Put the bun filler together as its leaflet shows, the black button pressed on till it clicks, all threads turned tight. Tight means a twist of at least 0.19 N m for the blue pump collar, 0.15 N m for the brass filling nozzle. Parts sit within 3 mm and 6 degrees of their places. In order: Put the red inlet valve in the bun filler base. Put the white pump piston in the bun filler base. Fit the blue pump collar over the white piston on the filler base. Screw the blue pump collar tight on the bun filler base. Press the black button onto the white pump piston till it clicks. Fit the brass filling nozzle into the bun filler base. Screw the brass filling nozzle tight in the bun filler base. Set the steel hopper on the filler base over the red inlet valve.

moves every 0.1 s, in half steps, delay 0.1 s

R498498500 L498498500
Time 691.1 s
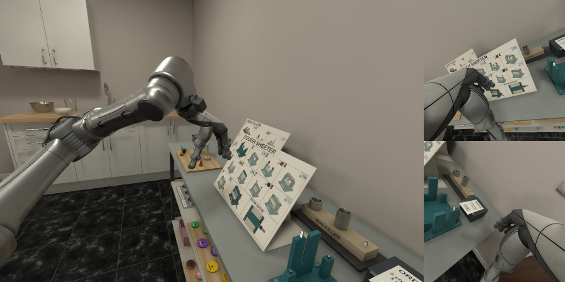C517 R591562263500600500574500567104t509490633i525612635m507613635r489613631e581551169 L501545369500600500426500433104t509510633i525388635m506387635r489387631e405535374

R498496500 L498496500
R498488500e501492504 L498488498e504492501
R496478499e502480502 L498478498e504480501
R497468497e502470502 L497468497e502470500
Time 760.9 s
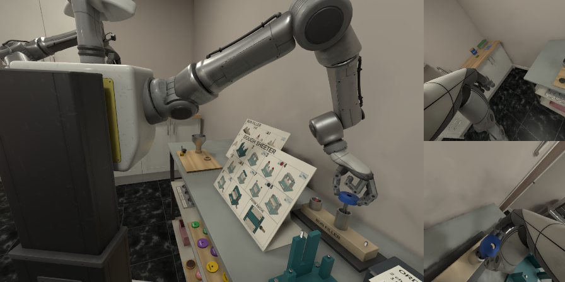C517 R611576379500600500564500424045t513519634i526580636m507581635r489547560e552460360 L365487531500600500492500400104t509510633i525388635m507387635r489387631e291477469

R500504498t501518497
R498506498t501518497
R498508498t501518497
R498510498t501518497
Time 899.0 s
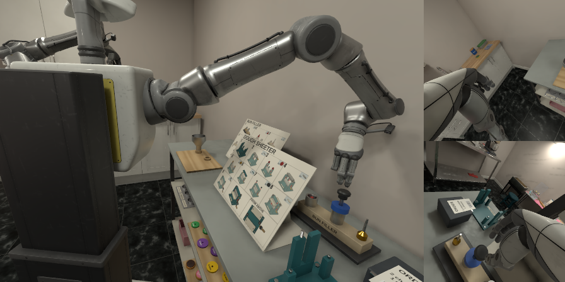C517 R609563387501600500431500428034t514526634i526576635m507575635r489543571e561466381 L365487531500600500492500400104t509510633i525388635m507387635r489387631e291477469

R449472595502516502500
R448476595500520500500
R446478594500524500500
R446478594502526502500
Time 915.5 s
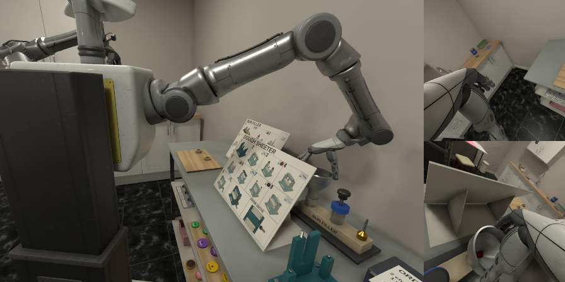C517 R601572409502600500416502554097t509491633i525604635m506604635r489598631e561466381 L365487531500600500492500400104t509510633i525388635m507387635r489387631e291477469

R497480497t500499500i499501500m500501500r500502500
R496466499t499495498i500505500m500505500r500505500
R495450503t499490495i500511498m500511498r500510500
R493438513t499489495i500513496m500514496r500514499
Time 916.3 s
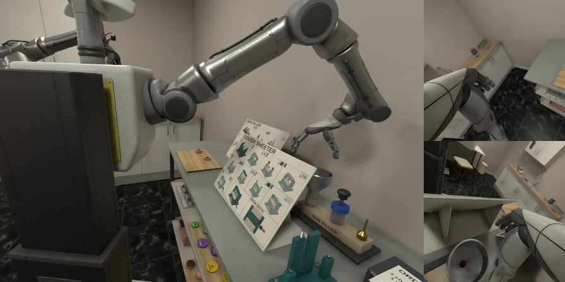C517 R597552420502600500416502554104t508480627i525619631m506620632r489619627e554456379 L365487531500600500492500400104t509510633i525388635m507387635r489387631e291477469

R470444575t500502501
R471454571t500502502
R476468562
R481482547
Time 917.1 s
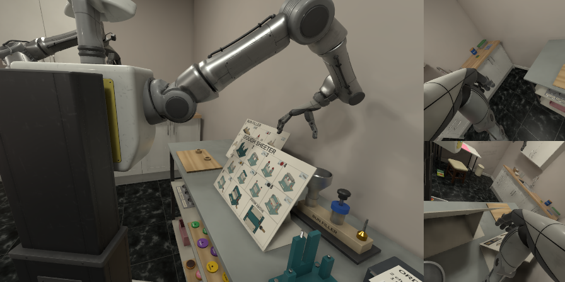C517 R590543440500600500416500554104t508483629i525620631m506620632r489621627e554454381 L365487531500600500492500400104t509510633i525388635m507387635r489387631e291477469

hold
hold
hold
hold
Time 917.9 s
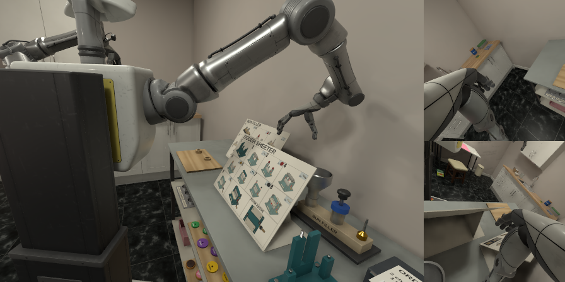C517 R590543440500600500416500554104t508483629i525620631m506620632r489621627e554455381 L365487531500600500492500400104t509510633i525388635m507387635r489387631e291477469

done
